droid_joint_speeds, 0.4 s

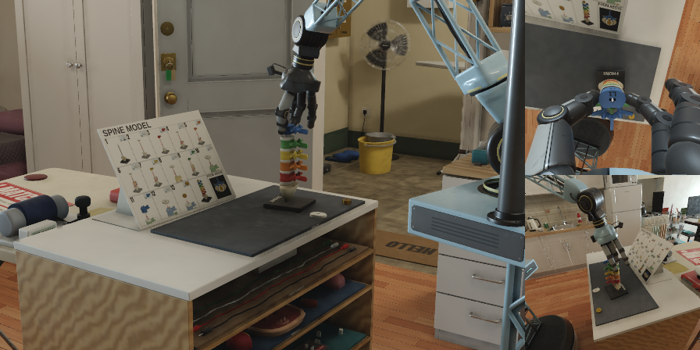R joints -34 28 -40 100 30 47 49, 768 59 255, 24 7 -97, 37 -93 2, 38, tips 0 -32 176, 30 94 176, 0 29 177, -30 95 176. Torso joints 477. Base. Camera -864 1511 638, 75 -62 -24, -64 -77 0

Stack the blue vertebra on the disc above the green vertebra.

[0.01, 0.02, 0.02, 0.02, 0.02, -0.03, -0.02, 0.85, 0.000, -0.003, 0.000, 0.000, 0.000, 0.000, 0.000, 0.009, 0.002, 0.000, 0.000, 0.000, 0.000, 0.000, 0.000, 0.000]
